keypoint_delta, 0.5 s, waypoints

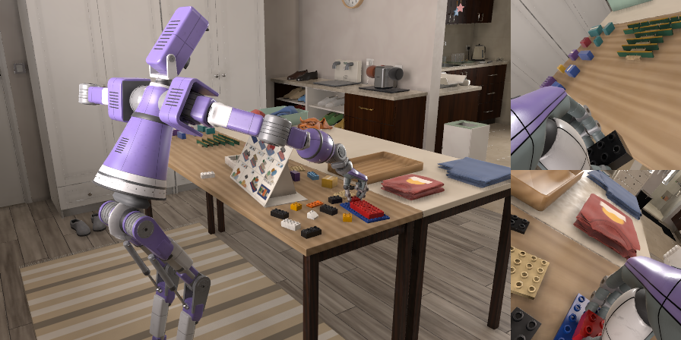R 367 661 1708, 0 100 0, 93 0 37, 26, tips 15 25 124, 24 66 125, 6 66 125, -10 44 55. L -514 532 2380, 0 100 0, 4 0 -100, 26, tips 15 -27 124, 24 -67 125, 6 -67 125, -10 -43 56. Base. Camera 1498, -1 30 95, 100 3 0

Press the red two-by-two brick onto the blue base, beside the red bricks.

R501503500514499507487499495t503527491i498488496m500488496r500500500 L500501500498500515500500486t502470489i498515495m499514494r500500500 B500500500
